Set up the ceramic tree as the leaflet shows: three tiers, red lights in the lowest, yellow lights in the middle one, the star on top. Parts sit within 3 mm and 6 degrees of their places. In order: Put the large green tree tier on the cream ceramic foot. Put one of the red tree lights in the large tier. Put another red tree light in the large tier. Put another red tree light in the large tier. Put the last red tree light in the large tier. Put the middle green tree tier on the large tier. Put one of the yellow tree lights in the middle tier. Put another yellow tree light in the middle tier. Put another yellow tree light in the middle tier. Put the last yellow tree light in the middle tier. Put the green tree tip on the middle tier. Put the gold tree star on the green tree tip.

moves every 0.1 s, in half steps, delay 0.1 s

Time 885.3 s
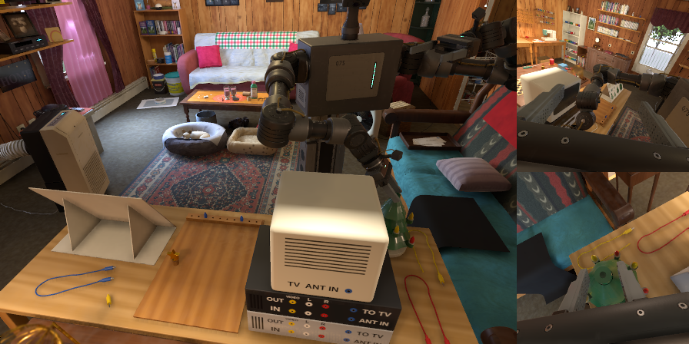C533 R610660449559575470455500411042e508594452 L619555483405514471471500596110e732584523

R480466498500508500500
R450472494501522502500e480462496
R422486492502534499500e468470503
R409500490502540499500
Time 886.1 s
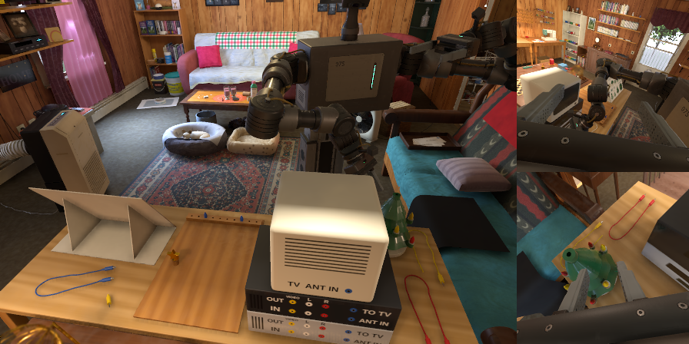C533 R586656447546575453427502432042e498587453 L619555483405514471471500596110e732584523

R399516491502544501500
R399516491502544499500e501462498
R400516488502544499500e517444495
R400516488502544501500e531438493
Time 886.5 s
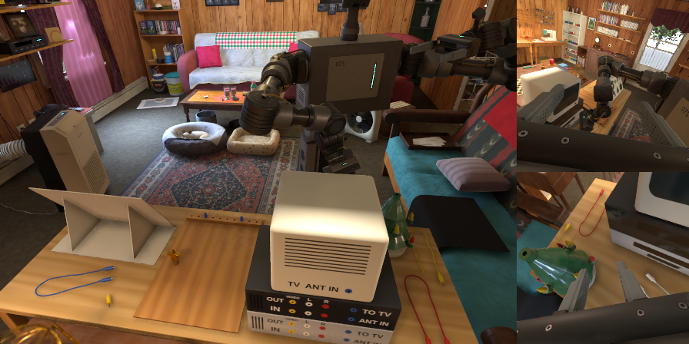C533 R568659446532576443411504455042e497580453 L619555483405514471471500596110e732584523

R399516491502544501500e541440490
R399516491502544501500e545444491
R399516491501544502500e551450495
R397516491502544501500e538466495
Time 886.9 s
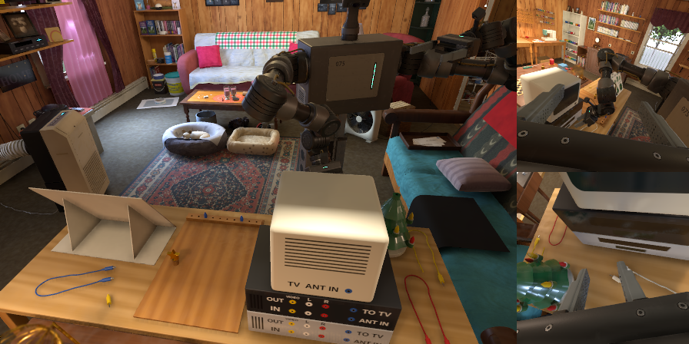C533 R549662444515577438402505482042e504570452 L619555483405513471471500596110e732584523

R397516491502544501500e518478499
R395516492502546501500e496492501
R397516491502544501500e480496504
R395516492502544501500e464500507
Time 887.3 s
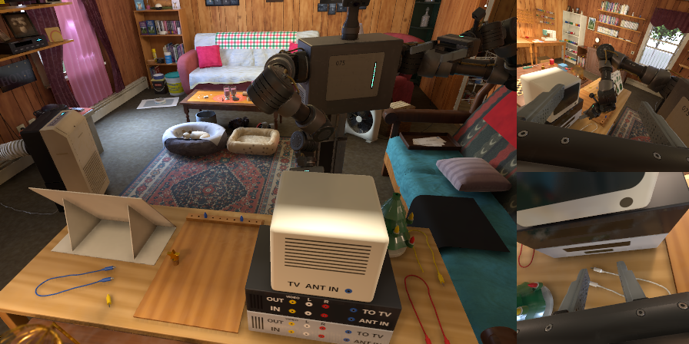C533 R530665443497578437401505510042e503568452 L619555483405513471471500596110e732584524

R398516493502544501500e451500511
R395514492502544499500
R398516493502544499500
R396516494502544499500e416512525
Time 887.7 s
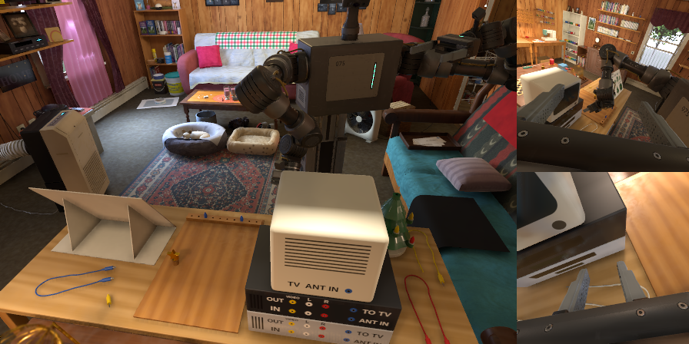C533 R511668442480578441407505538042e491569455 L619555483405514471470500596110e732584523

R397516491502544501500
R397516491502542501500
R397516489502542499500e414512540
R397516489502542499500e412518547
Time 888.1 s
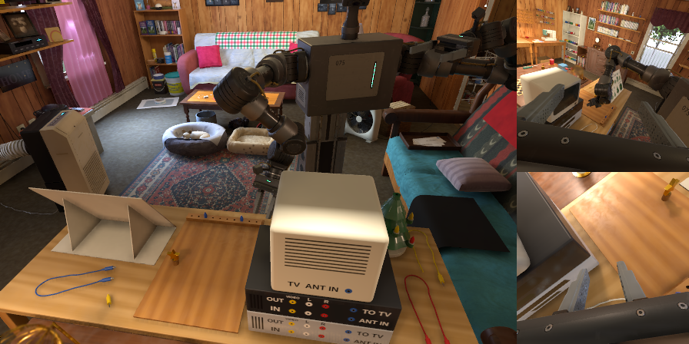C533 R491671441464579451422503562042e476571462 L619555483405514471470500596110e732584523

R392516489502544499500
R392516487502544499500e428520547
R390516483502542499500e433522547
R391516478502542499500e444524542
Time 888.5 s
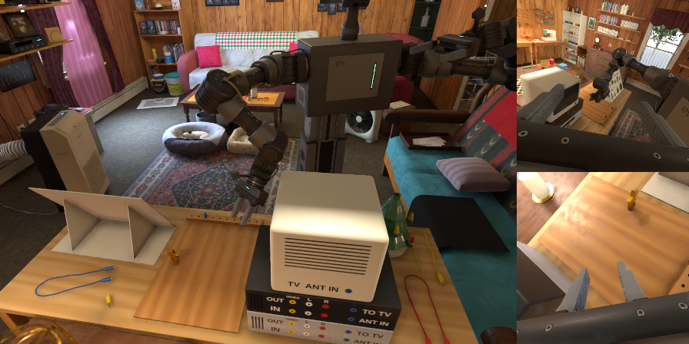C533 R471674439453580464442503582042e461575471 L619555483405514471470500596110e732584523

R388516473502542499500e455524537
R384518470500542500500e462532532
R381520467500542500500e478534523
R385522466502542499500
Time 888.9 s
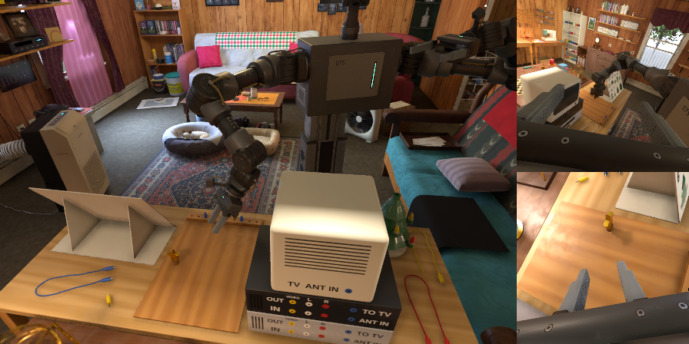C533 R449678434445581479467502594042e454580477 L619555483405514471470500596110e732584523

R396524467502542499500e510534493
R410530473502542499500e526544482
R425536481500542500500
R442540486501540502500
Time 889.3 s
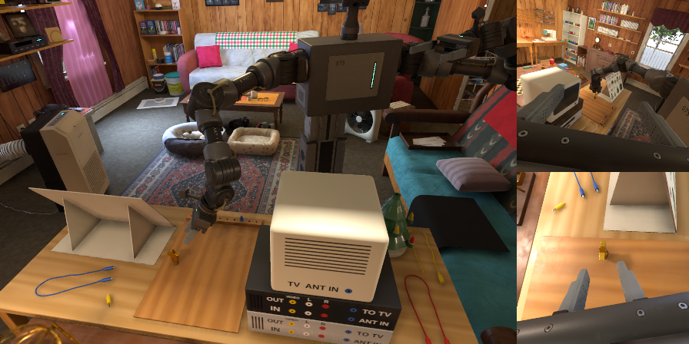C533 R430683429442581497495500600042e458588474 L619555483405514471470500596110e732583524

R462538491501534502500
R480532496500524500500
R491520498500516500500
hold
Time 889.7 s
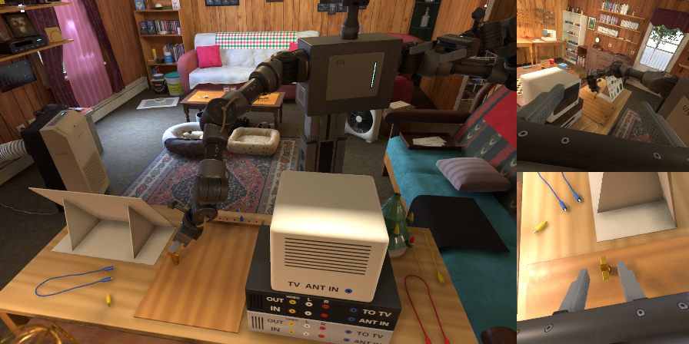C533 R422690427442581509516500599042e467597469 L619555483405514471470500596110e732583524

hold
hold
R500500500
R498502501500500500486
R490508501
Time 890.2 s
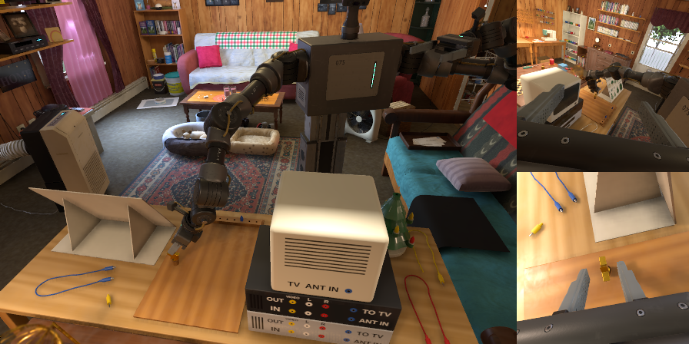C533 R422690428442581510517500598042e468598468 L619555483405514471471500596110e732584524

R482516503500498500500
R478522504
R482524503
R490532503
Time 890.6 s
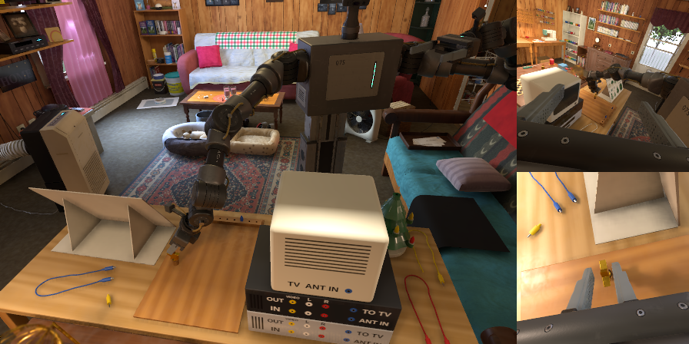C533 R419693428442581510517500599028e469601469 L619555483405514471471500596110e732584524

R496540501
R500540500
R502532499
R500518500
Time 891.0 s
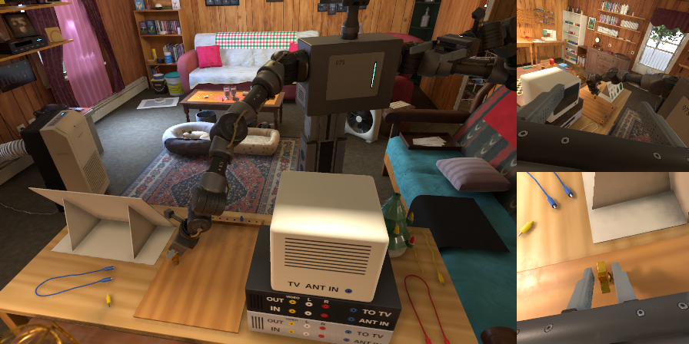C533 R418700428442581510517500599028e474609468 L619555483405514471470500596110e732583524

hold
hold
hold
hold
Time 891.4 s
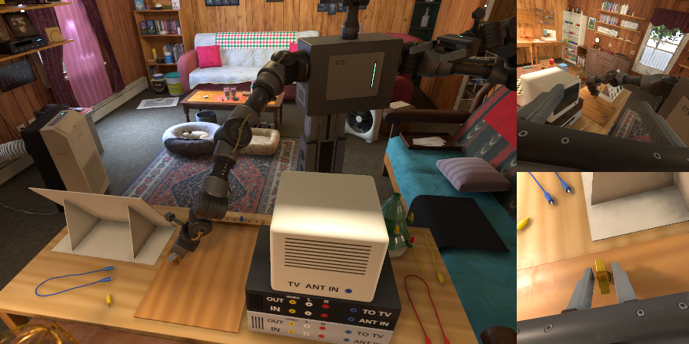C533 R418702428442581510517500599028e475610468 L619555483405514471471500596110e732583524

R500500500500500500472
hold
hold
hold
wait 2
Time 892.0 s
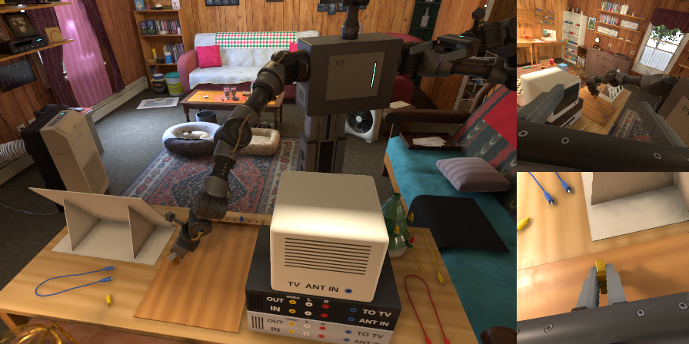C533 R418702428442581510517500599012e475610468 L619555483405514471471500596110e732584524

R500494500
R500484500
R501470502500498500500
R503458503
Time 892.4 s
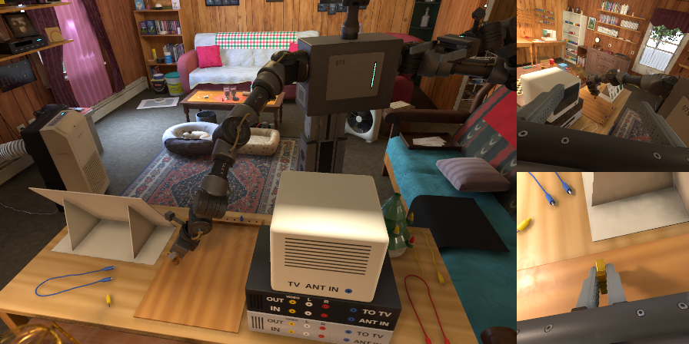C533 R418699428442581510516500599012e472607469 L619555483405514471471500596110e732584524

R519454507500490500500
R539456513500478500500
R560462518500466500500
R570470523500460500500
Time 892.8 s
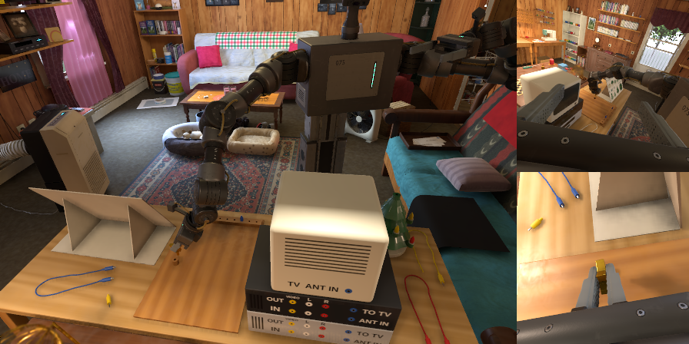C533 R425691430441581502504500600012e460594473 L619555483405514471471500596110e732584524

R574474524500458500500
R576478523502456499500
R575480519502458499500
R575480519502458499500
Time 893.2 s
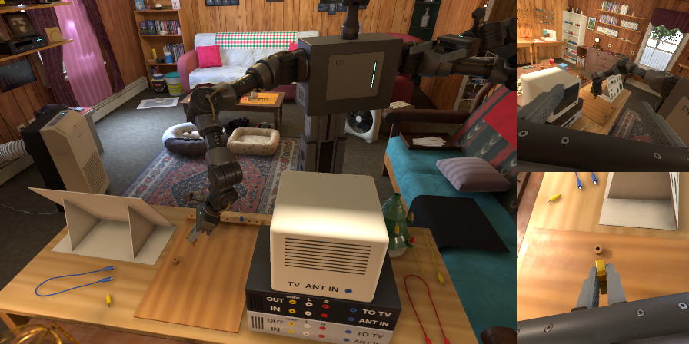C533 R439686434443581486476500597012e453588479 L619555483405514471471500596110e732584524

R574480517500458500500
R576480517500458500500
R577480514500458500500
R577480514500458500500
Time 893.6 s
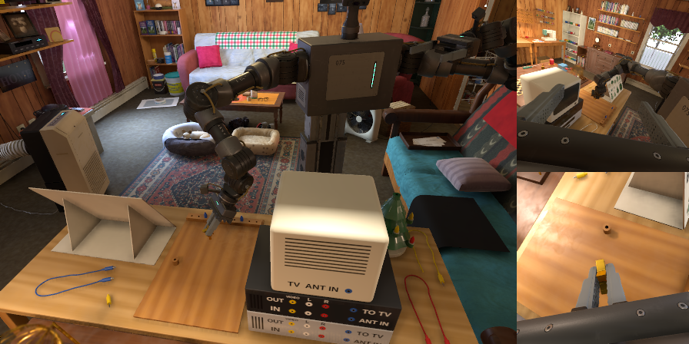C533 R453683437449581471450500587012e450585482 L619555483405514471471500596110e732584524

R577480512500458500500
R579478512499458498500
R581478511501458498500
R581478511500458500500
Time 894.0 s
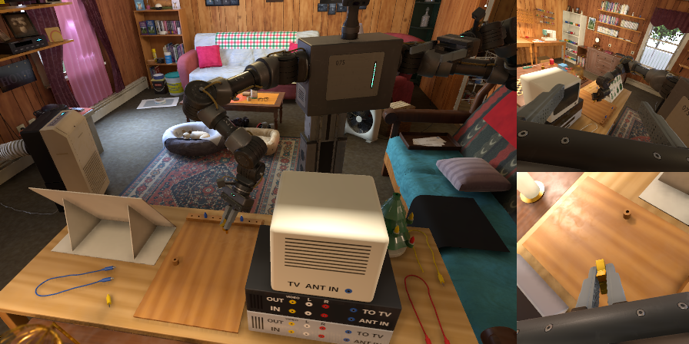C533 R468678439459581458429500570012e449584483 L619555483405514471471500596110e732584524

R580480509500458500500
R580480509500458500500e509492489
R580480509500458500500
R582480509500458500500
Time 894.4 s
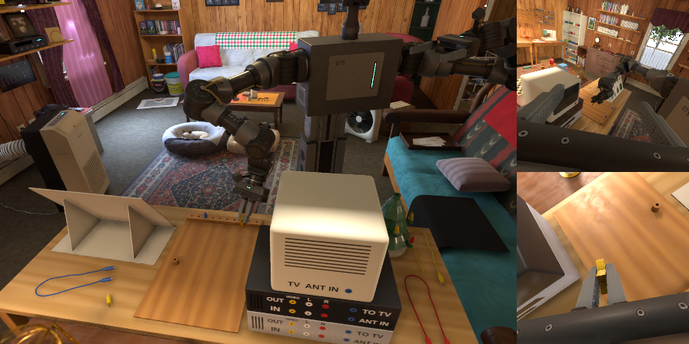C533 R483674441472581448412500548012e451583480 L619555483405514471471500596110e732584523

R582478509500458500500
R582478509502458499500
R582478509500458500500
R584478508499456498500
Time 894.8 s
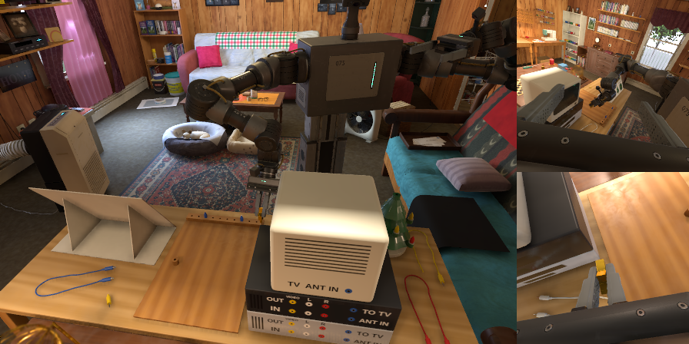C533 R499670442487581443402499522012e453583478 L619555483405514471471500596110e732584523

R584480508499456498500e505496496
R584478508502456499500e508494491
R584478508500458500500e515498487
R584476508499458498500e508500493
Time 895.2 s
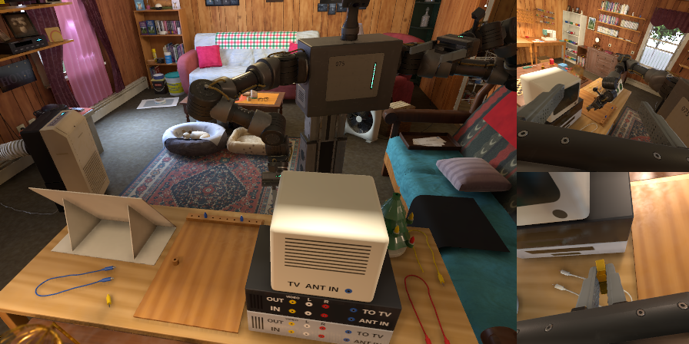C533 R515666443503581441400500494012e455582476 L619555483405514471471500596110e732584523

R582480509499458498500e508500493
R584478508501458498500e511496488
R582478509500458500500e518500484
R584478508500458500500e521500481
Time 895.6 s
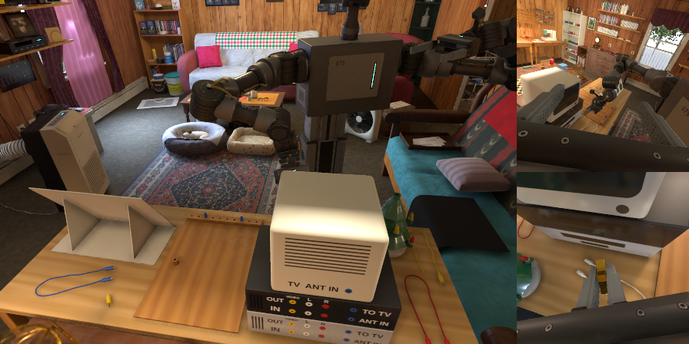C533 R530662445519581445406500467012e458582474 L619555483405514471471500596110e732584523

R584478508500458500500
R583478506502458499500
R584478508501456498500
R580478509499458498500
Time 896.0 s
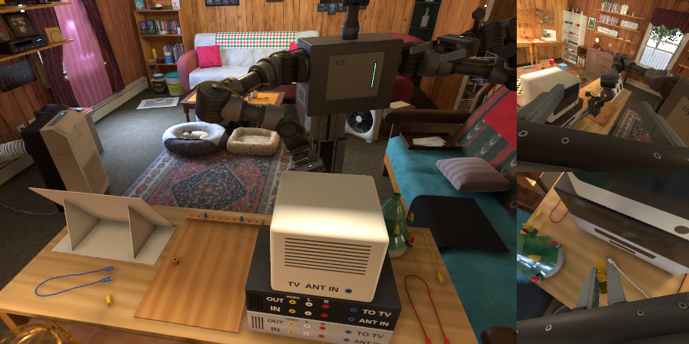C533 R546658446533581452418500442012e463582470 L619555483405514471471500596110e732584523

R583478511499458498500
R580478509500458500500
R583478511500456500500e542486473
R581478511500458500500
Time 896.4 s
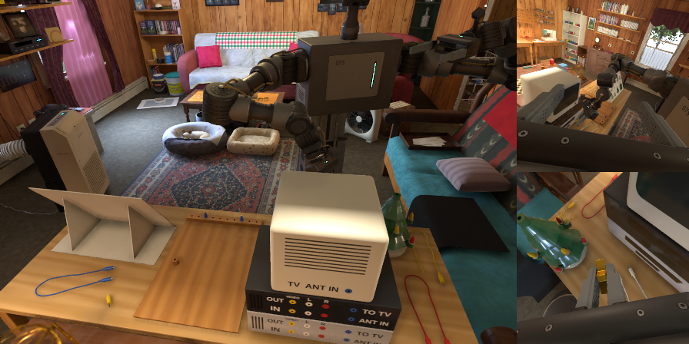C533 R562654447546581463437500422012e470581465 L619555483405514471470500596110e732584523

R581478511500458500500
R580476509500458500500
R578478510499458498500
R579478512501458498500
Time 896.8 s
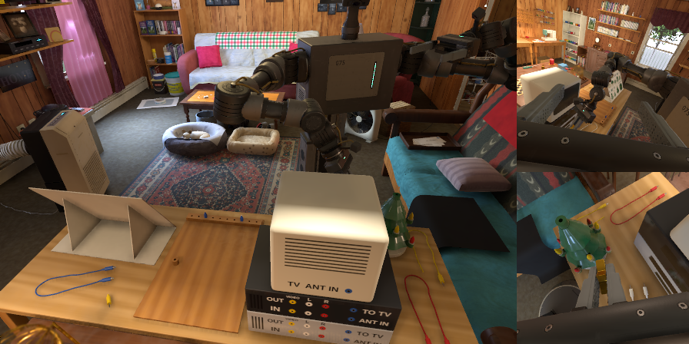C533 R577650449554581477461500408012e479578459 L619555483405514471470500596110e732584523

R576480510502458499500
R574478511500460500500e562480477
R564482510500466500500
R544486508500476500500
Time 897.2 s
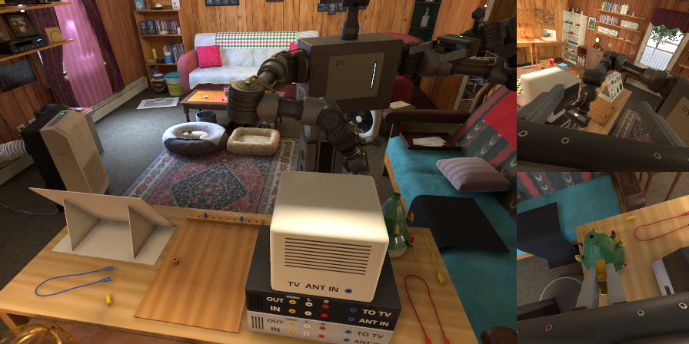C533 R591647451558581492486500401012e490576455 L619556483405514471470500596110e732584523

R526490505500486500500
hold
R502498501499498498500
hold
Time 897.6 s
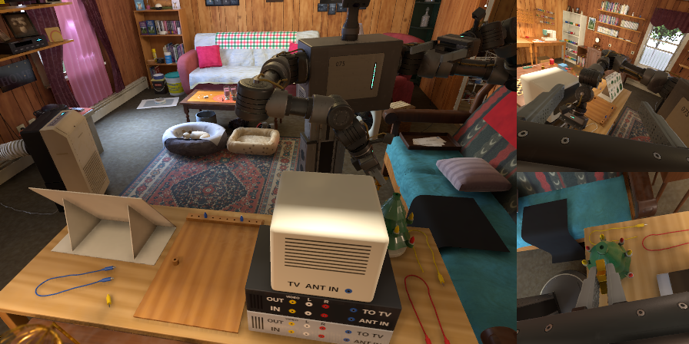C533 R594645451558581496493500400012e493575454 L619555483405514471471500596110e732584523

hold
R518502499
R535502498
R551502497501500502500
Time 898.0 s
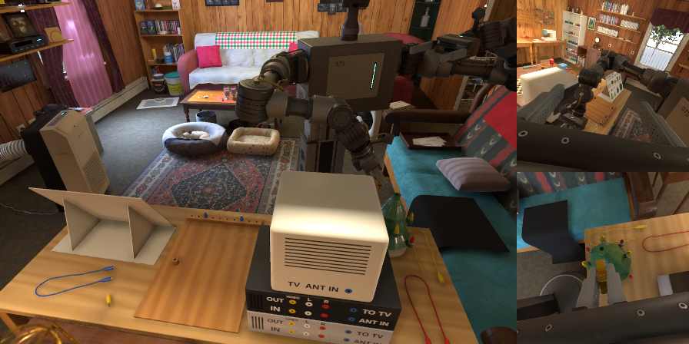C533 R597646451559581496493500400012e496576453 L619555483405514471470500596110e732584523

R553502497
R553504497
R546506499
R535506500
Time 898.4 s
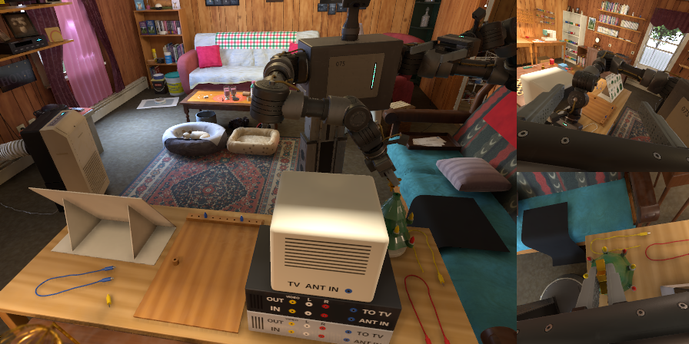C533 R607646450558581496493501400012e506576451 L619555483405514471470500596110e732584523

R523506499
R510510499
R504512499
R500514500
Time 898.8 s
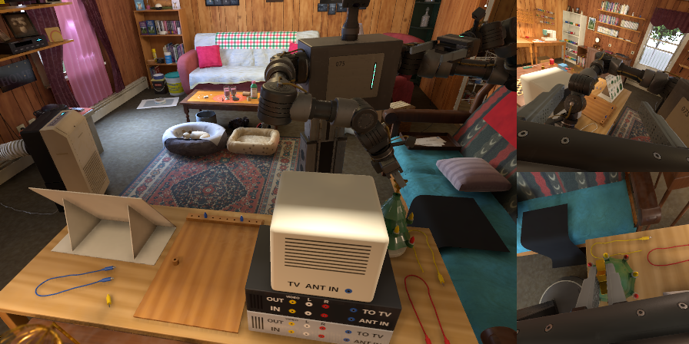C533 R610648450558581496493501400012e509578451 L619555483405514471471500596110e732584523

R500512500
R498516501
R500520500
R498524501
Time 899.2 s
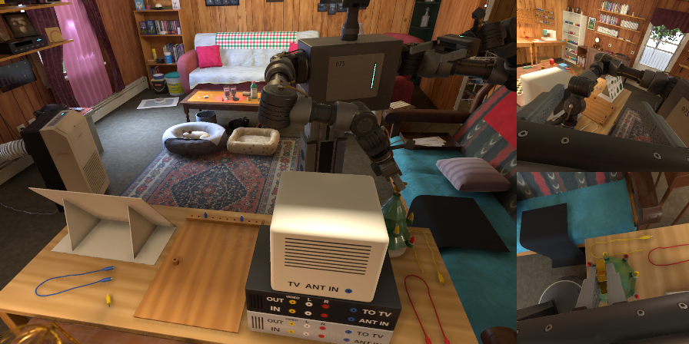C533 R610651450558581496493500400012e509580451 L619555483405514471471500596110e732584523

R500522500
R498514501
R500506500
hold
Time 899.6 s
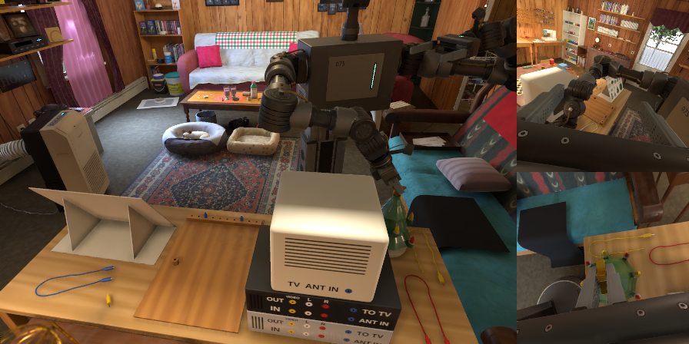C533 R610654450558581496493500400012e509582451 L619555483405514471471500596110e732584523

hold
R500502500500500500528
hold
hold
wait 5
